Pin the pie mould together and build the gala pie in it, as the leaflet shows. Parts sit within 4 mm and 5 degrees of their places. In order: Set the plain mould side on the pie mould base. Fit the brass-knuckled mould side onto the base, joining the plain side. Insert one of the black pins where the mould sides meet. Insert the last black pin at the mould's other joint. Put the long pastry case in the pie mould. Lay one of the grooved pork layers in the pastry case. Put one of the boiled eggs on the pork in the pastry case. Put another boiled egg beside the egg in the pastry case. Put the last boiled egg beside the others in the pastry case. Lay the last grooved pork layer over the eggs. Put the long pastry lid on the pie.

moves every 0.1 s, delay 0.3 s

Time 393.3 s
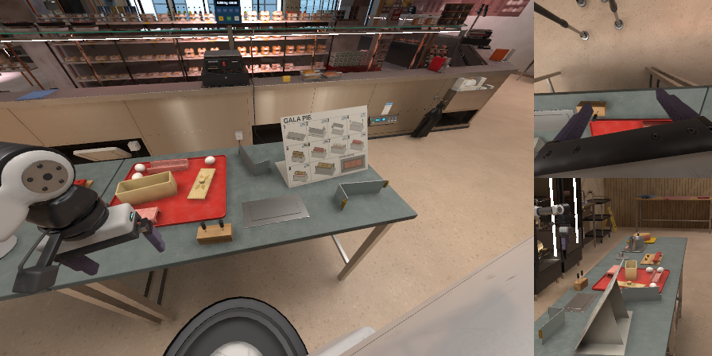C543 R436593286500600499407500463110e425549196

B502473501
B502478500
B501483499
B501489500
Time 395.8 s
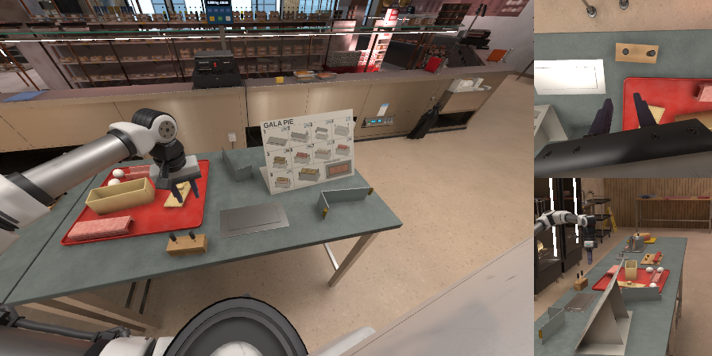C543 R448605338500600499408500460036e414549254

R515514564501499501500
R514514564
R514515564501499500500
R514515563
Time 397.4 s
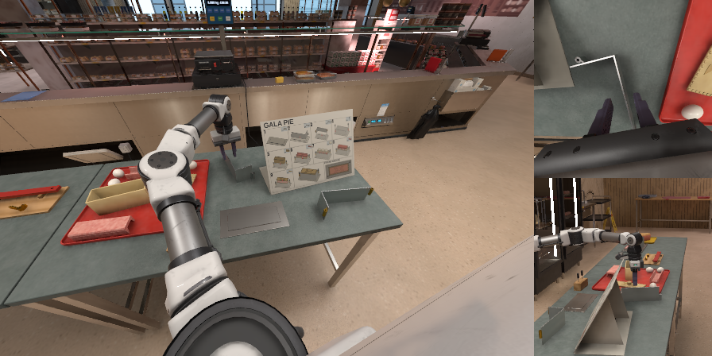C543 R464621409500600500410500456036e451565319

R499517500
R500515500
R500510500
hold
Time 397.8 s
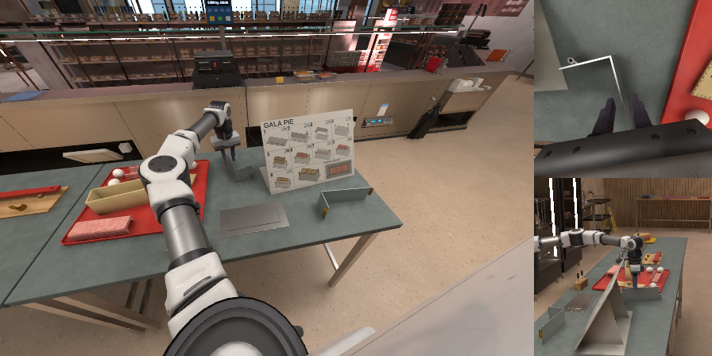C543 R464628409500600500410500455020e450568319

hold
R501499500500500500482
hold
hold
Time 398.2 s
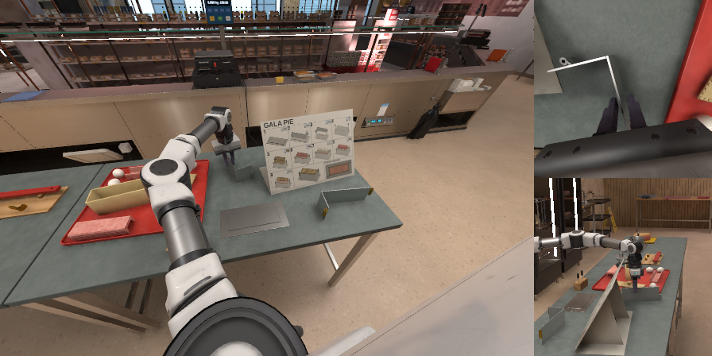C543 R464632409500600500410500455018e450570319

R500500500
hold
hold
hold
hold
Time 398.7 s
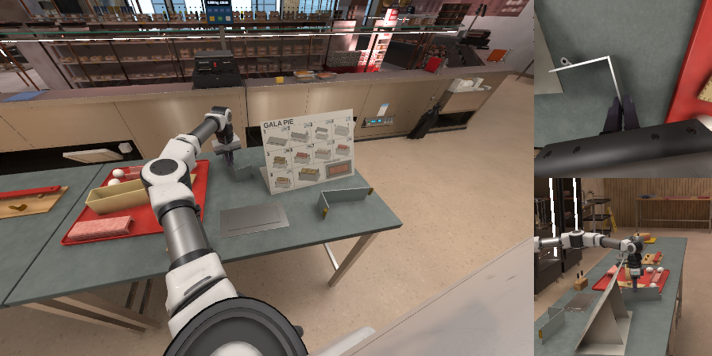C543 R464632409500600500410500455002e450570319

R500490499
R501480495500498500500
R505474481501493500500
R509477464500488500500
R513481451500484500500
R517486445499481500500
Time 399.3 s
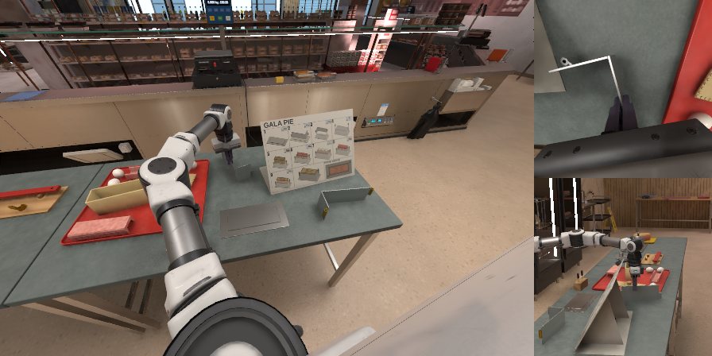C543 R464628408500600500411500455002e449568318

R519489442499479500500e471477463
R522491442499477499500e477477465
R526493443500475499500
R530496445499474499500
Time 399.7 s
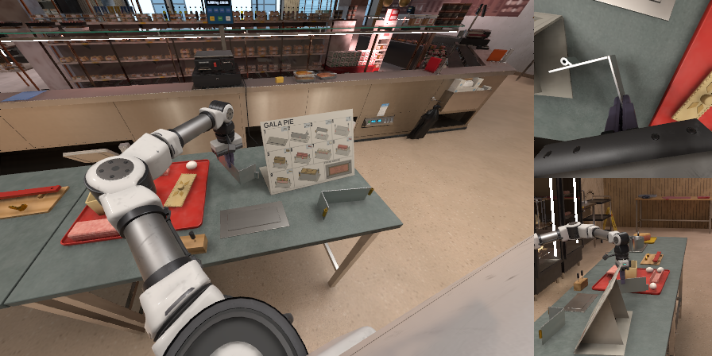C543 R469621390499600501422500437002e436559305

R535500449499471499500e490493482
R539504452499469499500e493500490
R539509453500467499500e497498494
R537512453500467499500e497502496
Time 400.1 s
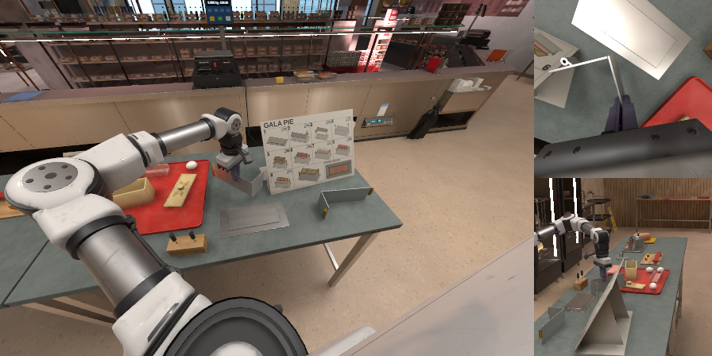C543 R479618367499600500448500415002e428550292

R533514456500470499500e498508500
R528514462499475499500e499507502
R519514473499482500500
R512514483500488500500
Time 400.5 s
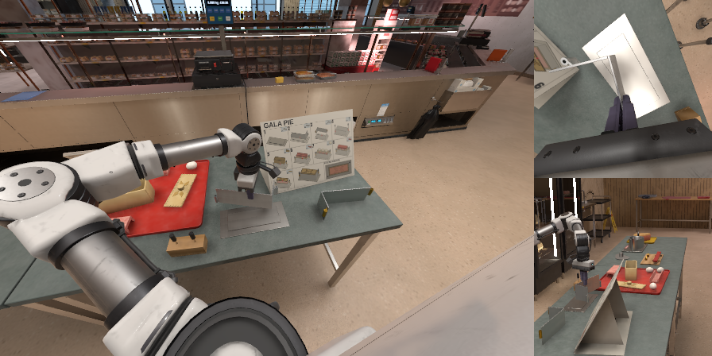C543 R494621347499600500491500400002e426550289

R506509492
hold
hold
hold
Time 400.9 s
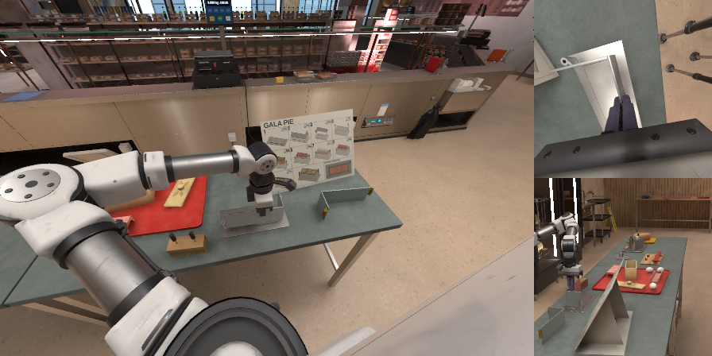C543 R502627335499600500519500402002e426551290

R498502501
R496505502
R496505502
R497503502
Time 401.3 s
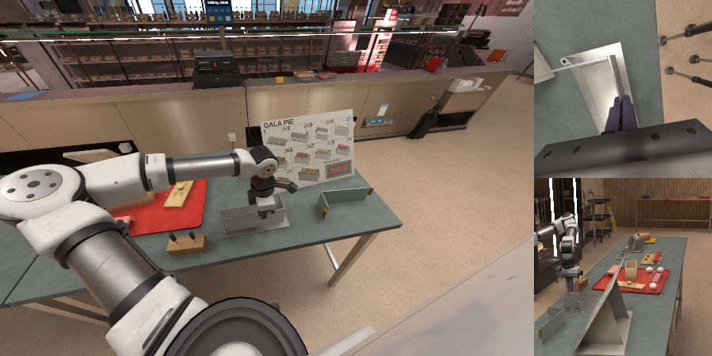C543 R503628335499600500520500402002e426552290

R499503501
R500503500500500499518
R500502500
hold
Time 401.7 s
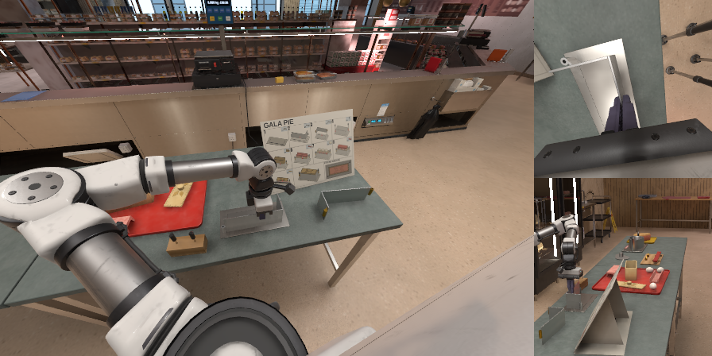C543 R501630335499600500520500402002e425553290

hold
hold
hold
hold
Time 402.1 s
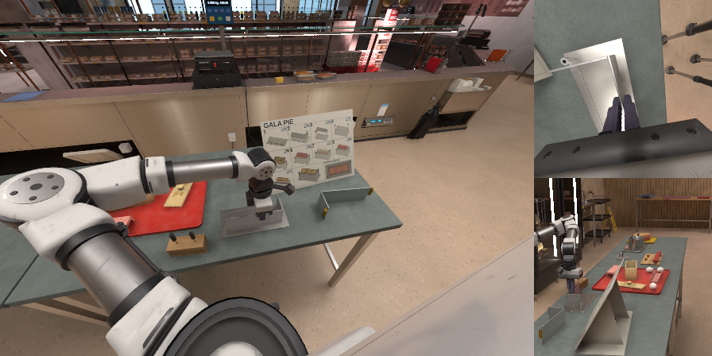C543 R501631335500600500520500402013e425553290

hold
R500486500
R501470500500500500516
R502455500e502483493
R506450501e502495500
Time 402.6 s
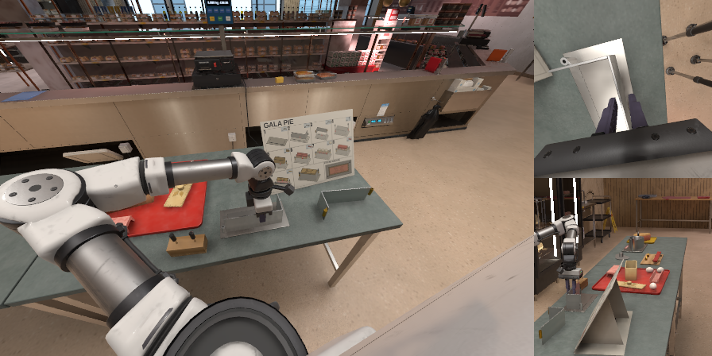C543 R501631335500600500520500402020e425554289

R524460508500501500500e514499520
R544477516500502500500
R557494521
R560505522500502500500
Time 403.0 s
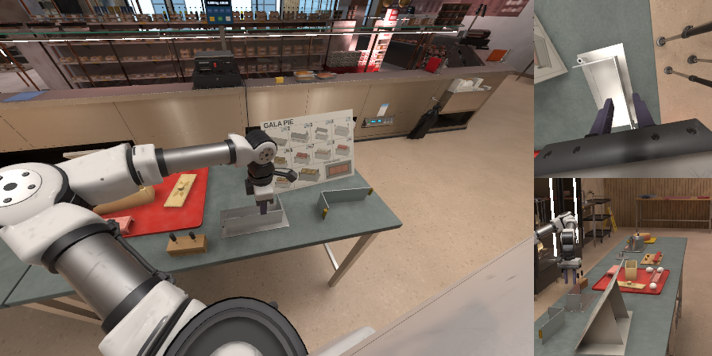C543 R502615336500600500520500402036e425549288

R560511521500502500500
R560513521500503500500
R561513522
R560513522501502499500
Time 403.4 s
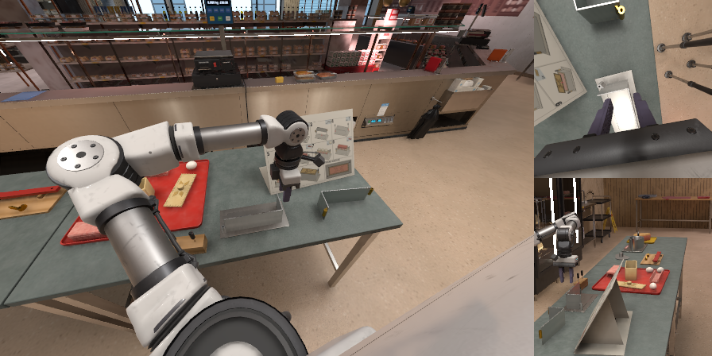C543 R522610343500600500518500402036e440547305

R560513522501502499500
R559513522501502500500
R555512520500502500500
R549511518
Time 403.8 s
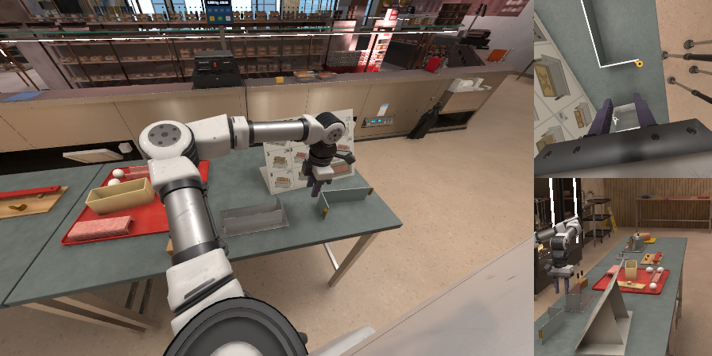C543 R547615352499600500514500401036e462550321

R538509515501501499500
R527507511
R514504506501501500500
hold
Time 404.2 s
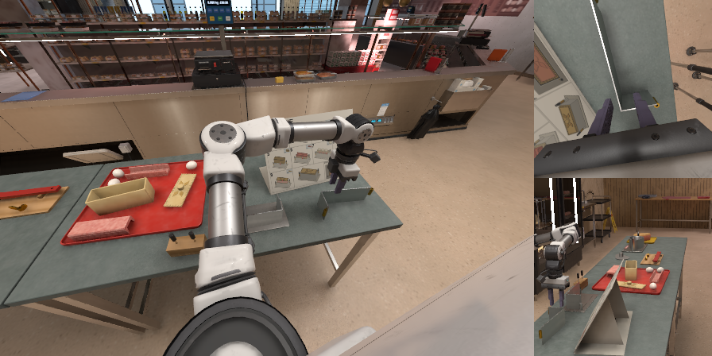C543 R569619360499600499512499401036e484554329

hold
hold
hold
R498506501500500499482
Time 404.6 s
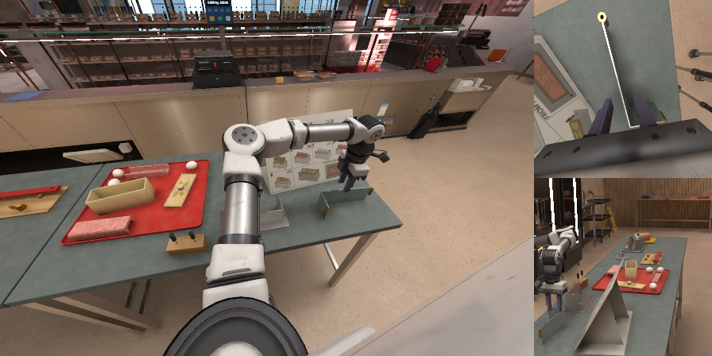C543 R577621362499600500511500401036e492556331

R496513501
R495518501
R497519500
R499517500
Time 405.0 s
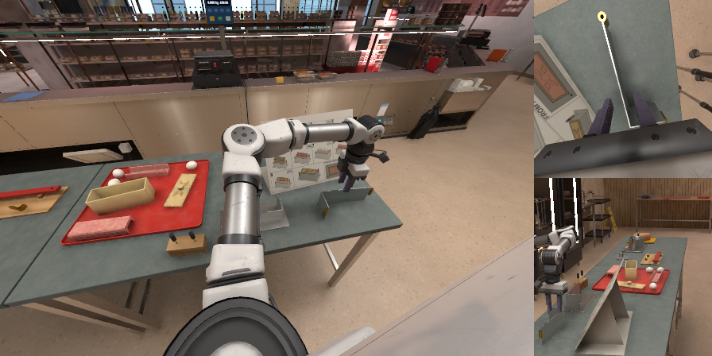C543 R577622363500600500511500401036e492557331

R500515500
R500509500
hold
hold
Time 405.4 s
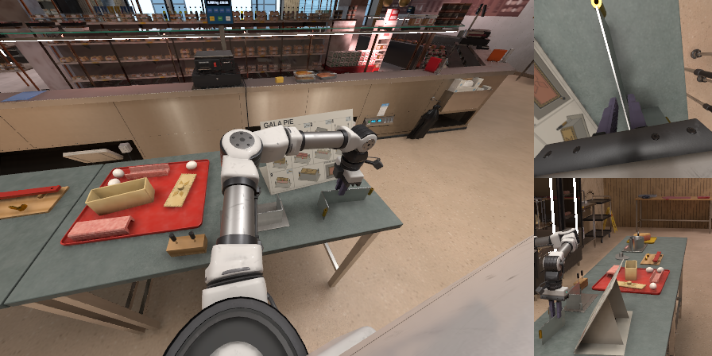C543 R575629363500600500511500401018e490560332

R500500500500500500482
R500500500
hold
hold
hold
